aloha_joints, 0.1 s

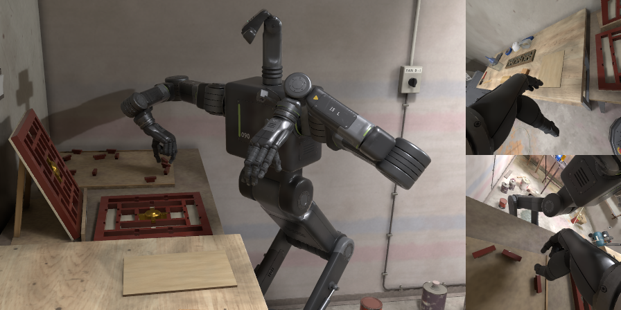R joints 100 108 -102 132 122 -94 -100, 159 -357 930, 1 1 -100, -56 83 0, 16, tips 15 25 124, 15 68 125, 6 44 74, -10 40 66, -21 39 59. L joints 77 69 -38 142 80 -104 63, 337 254 1082, 0 0 -100, -100 0 0, 96, tips 15 12 123, 21 -106 124, 4 -106 125, -13 -107 122, -28 -104 102. Torso joints 275. Base. Camera 1240 1021 1497, -69 -66 -30, -70 72 2
[1.342, 1.198, -0.657, 2.472, 1.399, -1.814, 1.108, 1.00, 0.015, 0.012, 0.123, 0.021, -0.106, 0.124, 0.004, -0.106, 0.125, -0.013, -0.107, 0.122, -0.028, -0.104, 0.102, 1.749, 1.885, -1.774, 2.298, 2.121, -1.632, -1.739, 0.17, 0.015, 0.025, 0.124, 0.015, 0.068, 0.125, 0.006, 0.044, 0.074, -0.010, 0.040, 0.066, -0.021, 0.039, 0.059, 0.275, 0.000, 0.000, 0.000]

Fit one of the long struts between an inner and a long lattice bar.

[1.345, 1.196, -0.657, 2.471, 1.400, -1.817, 1.108, 1.00, 0.015, 0.012, 0.123, 0.021, -0.106, 0.124, 0.004, -0.106, 0.125, -0.013, -0.107, 0.122, -0.028, -0.104, 0.102, 1.713, 2.005, -1.801, 2.275, 2.043, -1.714, -1.927, 0.17, 0.015, 0.025, 0.124, 0.014, 0.069, 0.126, 0.006, 0.044, 0.074, -0.010, 0.040, 0.066, -0.021, 0.039, 0.059, 0.274, 0.000, 0.000, 0.000]
